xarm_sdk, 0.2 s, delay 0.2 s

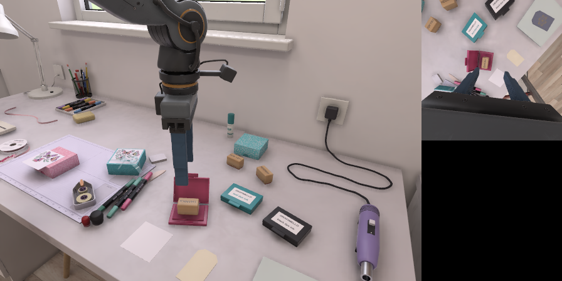R 509 173 917, 1 0 -100, -32 -95 0, 72. Camera 435 -281 1230, 24 84 -48, 96 -27 1
arm.set_servo_cartesian([508.7, 172.9, 916.8, -179.7, -0.4, -18.7])
arm.set_gripper_position(481)

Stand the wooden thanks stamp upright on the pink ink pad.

arm.set_servo_cartesian([507.4, 169.1, 921.3, -179.7, -0.4, -18.7])
arm.set_gripper_position(810)
